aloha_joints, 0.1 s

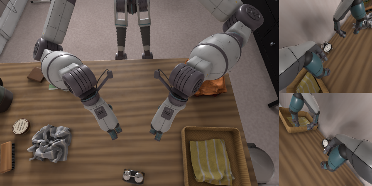R joints 83 25 -47 97 46 -83 21, 818 -22 986, 0 0 -100, 88 48 0, 34, tips 22 30 153, 30 85 155, 6 85 154. L joints 94 46 -62 98 63 -68 21, 819 176 987, 0 0 -100, -90 45 0, 34, tips 22 -31 153, 30 -85 155, 6 -86 155. Torso joints 444. Base. Camera 966 130 1641, -41 -6 -91, -2 100 -6
[1.638, 0.812, -1.090, 1.716, 1.100, -1.182, 0.370, 0.29, 0.022, -0.031, 0.153, 0.030, -0.085, 0.155, 0.006, -0.086, 0.155, 1.457, 0.444, -0.817, 1.686, 0.799, -1.442, 0.362, 0.29, 0.022, 0.030, 0.153, 0.030, 0.085, 0.155, 0.006, 0.085, 0.154, 0.444, 0.000, 0.000, 0.000]

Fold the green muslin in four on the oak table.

[1.637, 0.812, -1.089, 1.715, 1.102, -1.181, 0.368, 0.29, 0.022, -0.030, 0.153, 0.030, -0.086, 0.155, 0.006, -0.085, 0.154, 1.458, 0.442, -0.818, 1.685, 0.798, -1.442, 0.362, 0.29, 0.022, 0.031, 0.153, 0.030, 0.085, 0.155, 0.006, 0.085, 0.154, 0.444, -0.005, -0.028, 0.000]
